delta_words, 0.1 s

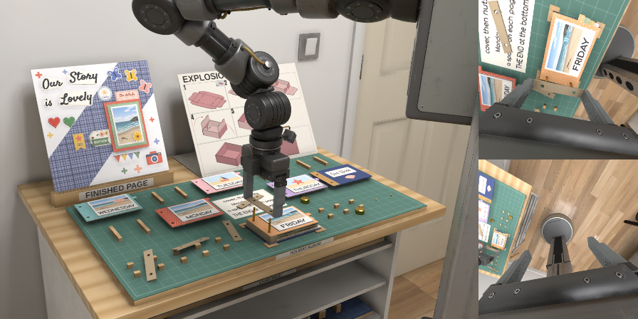R 604 130 1012, 0 100 0, 95 0 -30, 110. L 68 517 1065, 0 100 0, 58 0 -81, 94. Base. Camera 1448, 1 37 93, 100 -3 0

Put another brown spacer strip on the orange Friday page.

R right 0 L down 6 near 3 cw 3 close 6 B500500500
